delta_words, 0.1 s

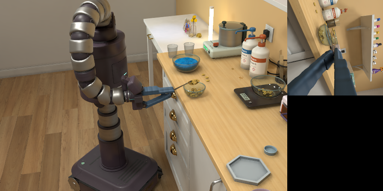R 85 770 1369, 100 -2 8, -2 -100 -7, 3. Camera 831, -3 50 87, 100 5 0

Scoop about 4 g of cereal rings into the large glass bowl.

R down 2 near 2 tipaway 1 close 3
